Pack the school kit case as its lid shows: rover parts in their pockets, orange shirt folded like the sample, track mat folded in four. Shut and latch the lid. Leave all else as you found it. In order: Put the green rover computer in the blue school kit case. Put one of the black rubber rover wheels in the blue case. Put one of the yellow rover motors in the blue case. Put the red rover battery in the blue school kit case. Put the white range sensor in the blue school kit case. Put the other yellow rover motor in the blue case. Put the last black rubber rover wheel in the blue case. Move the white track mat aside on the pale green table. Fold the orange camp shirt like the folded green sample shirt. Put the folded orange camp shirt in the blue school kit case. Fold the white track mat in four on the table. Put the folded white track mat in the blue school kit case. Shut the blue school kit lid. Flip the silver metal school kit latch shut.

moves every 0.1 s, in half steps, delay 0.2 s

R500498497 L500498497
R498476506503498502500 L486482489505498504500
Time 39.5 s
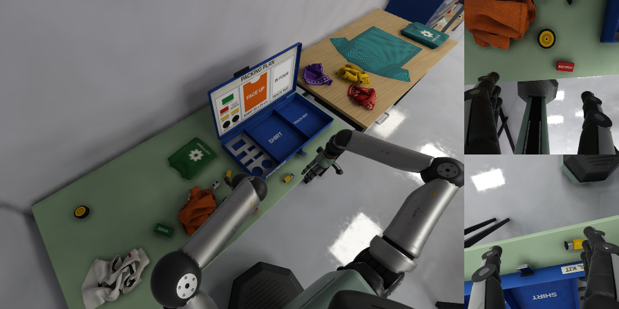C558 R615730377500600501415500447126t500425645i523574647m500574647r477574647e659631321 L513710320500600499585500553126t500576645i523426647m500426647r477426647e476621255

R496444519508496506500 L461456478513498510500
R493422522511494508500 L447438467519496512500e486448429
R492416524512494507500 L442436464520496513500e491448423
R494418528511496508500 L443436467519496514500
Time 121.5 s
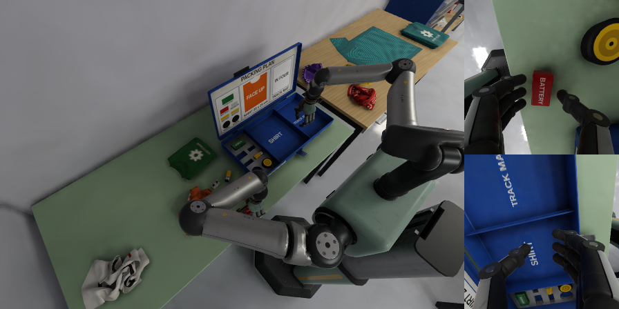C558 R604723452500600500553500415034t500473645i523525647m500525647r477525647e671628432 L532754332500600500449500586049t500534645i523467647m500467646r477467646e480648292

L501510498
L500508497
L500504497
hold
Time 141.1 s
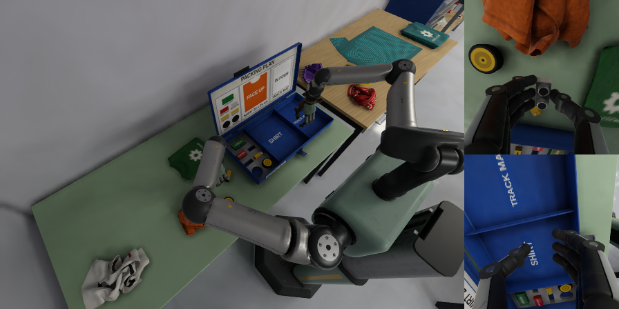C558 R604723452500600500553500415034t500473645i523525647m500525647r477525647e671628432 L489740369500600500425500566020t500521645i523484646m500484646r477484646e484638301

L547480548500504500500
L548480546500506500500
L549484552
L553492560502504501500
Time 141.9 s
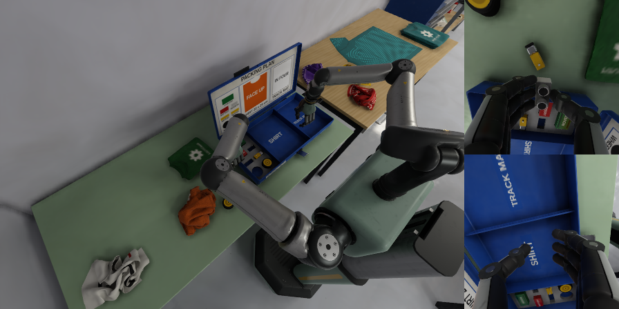C558 R604724453500600500553500415034t500473645i523525647m500525647r477525647e671628432 L511735393500600500430500572020t500521645i523484646m500484646r477484646e498636327

L556498562501504498500
L556498562503504500500
L556498562502506501500
L557500563500506500500
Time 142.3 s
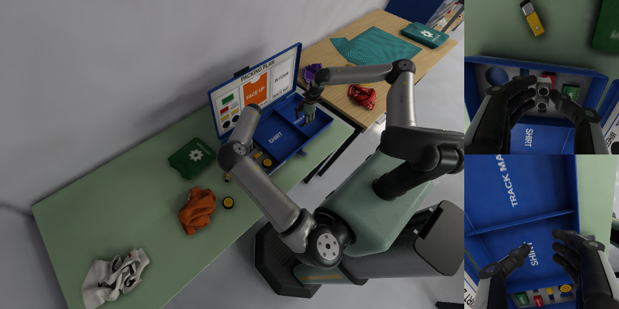C558 R605723453500600500553500415034t500473645i523525647m500525647r477525647e671628432 L523735408500600500432500573020t500521645i523484646m500484646r477484646e510638340

L549514555
L537536543
L523536525
L507516508
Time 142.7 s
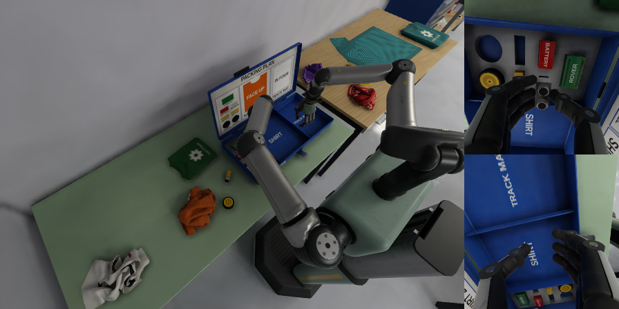C558 R605724453500600500553500415034t500473645i523525647m500525647r477525647e671628432 L535737422500600499434500576020t500521645i523484646m500484646r477484646e525644352

L500500497
hold
hold
L500502497
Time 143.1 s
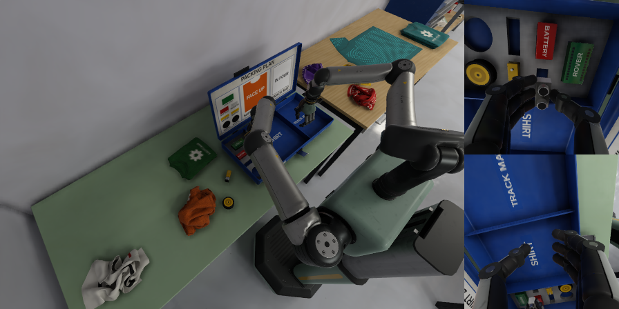C558 R604723452500600500553500415034t500473645i523525647m500525647r477525647e671628432 L537741424500600500434500576020t500521645i523484646m500484646r477484646e527645353

L500506497
L501510496
L499510494
L499510494
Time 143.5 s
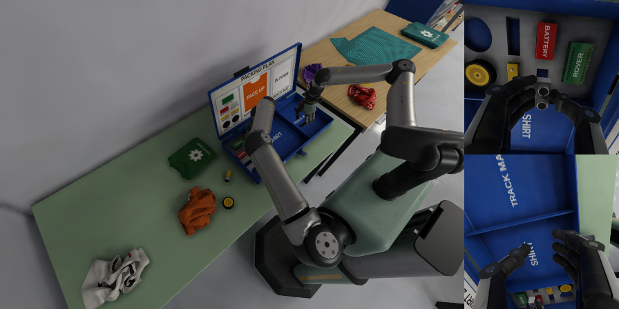C558 R605724453500600500553500415034t500473645i523525647m500525647r477525647e671628432 L537742424500600500434500576020t500521645i523484646m500484646r477484646e527646353

L500510497
L500510497
L500508497
L500508497
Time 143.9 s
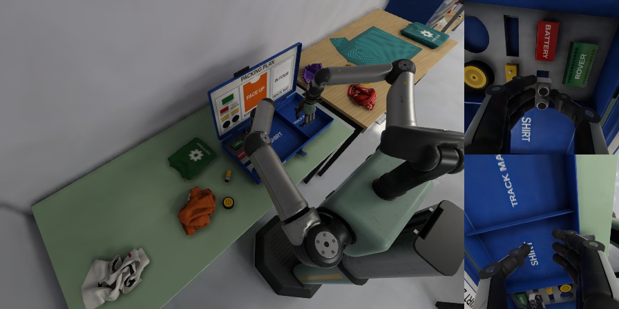C558 R604723452500600500553500415034t500473645i523525647m500525647r477525647e671628432 L537745424500600500434500576020t500521645i523484646m500484646r477484646e527648353

L501510496
L499510494
L499510494
L501508496
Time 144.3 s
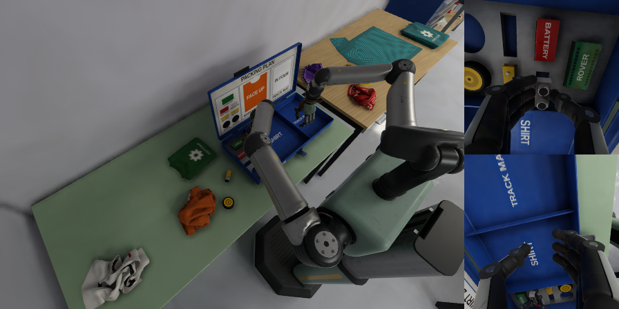C558 R605724453500600500553500415034t500473645i523525647m500525647r477525647e671628432 L537747424500600500434500576020t500521645i523484646m500484646r477484646e527650353

L501508496
L501510496
L500508497
L500502497
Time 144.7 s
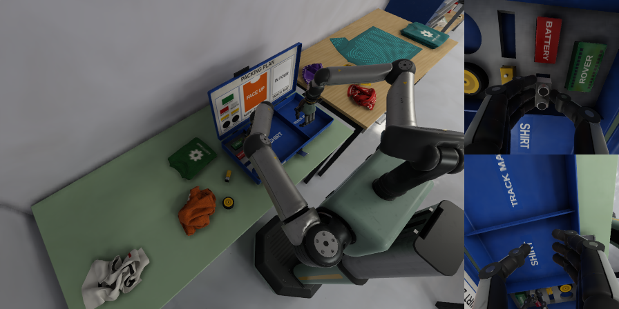C558 R604723453500600500553500415034t500473645i523525647m500525647r477525647e671628432 L537750424500600500434500576020t500521645i523484646m500484646r477484646e527651354

hold
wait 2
L500500497
L500504497
L501506496
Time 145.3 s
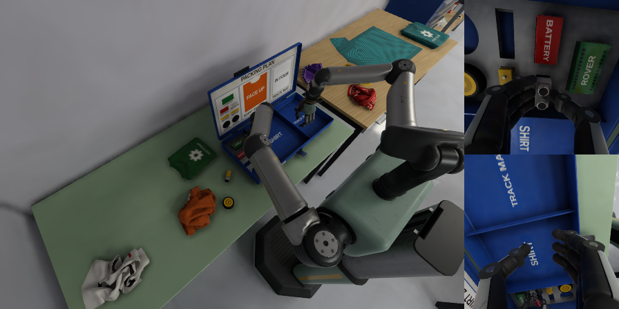C558 R604723453500600500553500415034t500473645i523525647m500525647r477525647e671628432 L537751424500600500434500576020t500521645i523484646m500484646r477484646e527652354

L501506496
L498508496
L498508496
L501506496
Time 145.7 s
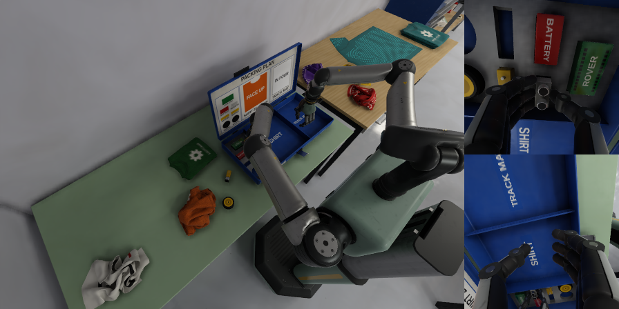C558 R605724453500600500553500415034t500473645i523525647m500525647r477525647e671628432 L537752424500600500434500576020t500521645i523484646m500484646r477484646e527653354

L501506496
L500506497
L500498497
hold
